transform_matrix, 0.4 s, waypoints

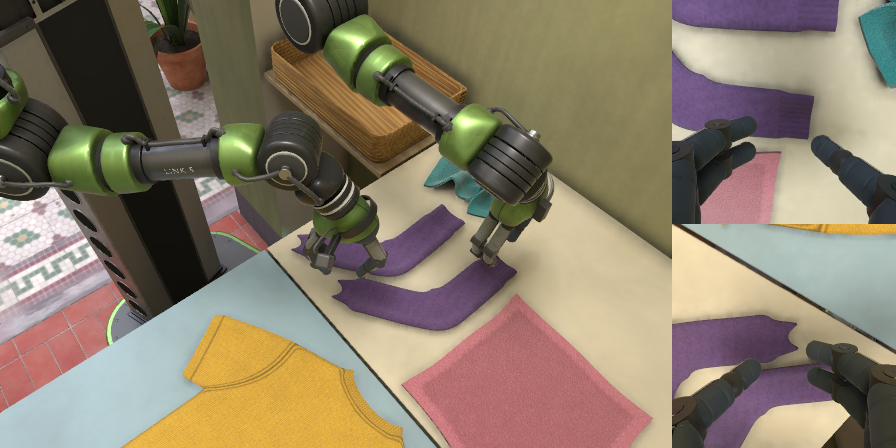R 448 -29 84, 0 0 -100, -96 -28 0, 35, tips 0 -27 146, 12 26 146, -12 26 146. L 631 138 82, -1 -1 -100, 30 95 -2, 43, tips 0 30 145, 12 -30 147, -12 -30 147. Base. Camera 683 -412 776, -33 51 -79, 84 54 0
right matrix: 0.275 -0.961 -0.003 0.448 -0.961 -0.275 0.003 -0.029 -0.003 0.002 -1.000 0.084; gripper: 0.035; thumb: 0.000 -0.027 0.146; index: 0.012 0.026 0.146; middle: -0.012 0.026 0.146
left matrix: -0.954 0.301 -0.007 0.631 0.301 0.953 -0.015 0.138 0.002 -0.016 -1.000 0.082; gripper: 0.043; thumb: 0.000 0.030 0.145; index: 0.012 -0.030 0.147; middle: -0.012 -0.030 0.147
base: 0.000 0.000 0.000

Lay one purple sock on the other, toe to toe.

right matrix: 0.294 -0.956 0.003 0.450 -0.956 -0.294 0.004 -0.028 -0.003 -0.004 -1.000 0.017; gripper: 0.036
left matrix: -0.958 0.285 -0.009 0.634 0.286 0.958 -0.015 0.149 0.004 -0.017 -1.000 0.017; index: 0.012 -0.029 0.146; middle: -0.012 -0.029 0.146
